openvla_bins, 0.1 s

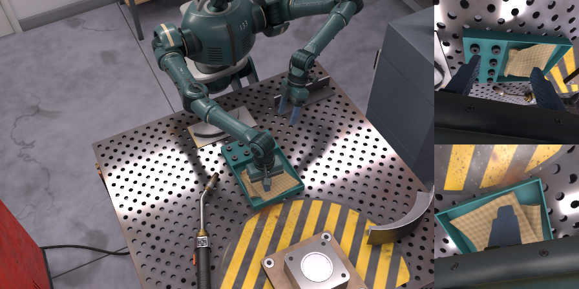R 165 143 1642, 14 68 72, -95 29 -10, 0. L 246 -102 1736, -18 85 49, 37 53 -76, 70. Base. Camera 2322, -8 -61 -79

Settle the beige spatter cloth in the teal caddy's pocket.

129 131 131 126 123 124 0 128 128 128 128 128 128 163 128 128 128
